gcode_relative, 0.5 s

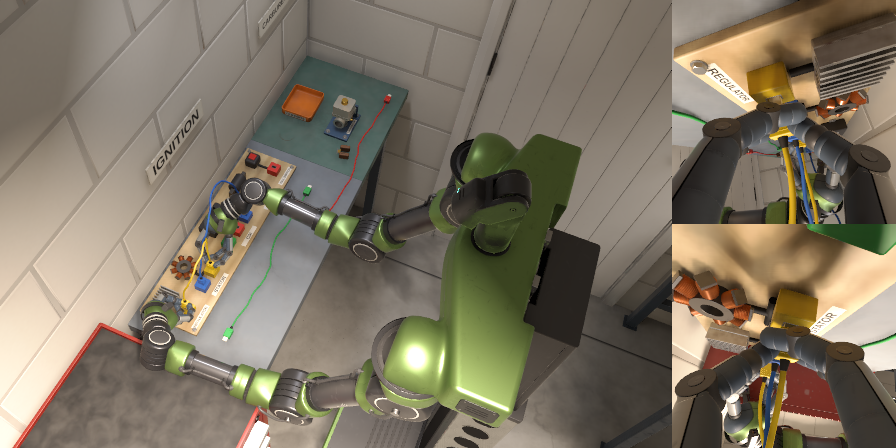R 688 -68 62, -2 68 -73, -93 -28 -24, 0, tips 0 -12 144, 12 -9 139, -12 15 146. L 690 88 66, -2 -68 -73, 92 -29 25, 0, tips 0 11 144, 12 8 140, -12 -16 145. Base. Camera 105 655 1631, 17 -52 -84, -92 -39 6

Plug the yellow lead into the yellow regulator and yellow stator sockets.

T1 G91 G1 X0.1 Y0.6 Z1.9
T1 M100 (thumb) 0.0 -6.6 6.7
T1 M100 (index) 0.0 3.0 2.6
T1 M100 (middle) 0.0 7.0 6.9
T2 G91 G1 X0.3 Y0.7 Z-1.7
T2 M100 (thumb) 0.0 5.4 4.1
T2 M100 (index) 0.0 -3.3 3.0
T2 M100 (middle) 0.0 -8.2 7.2
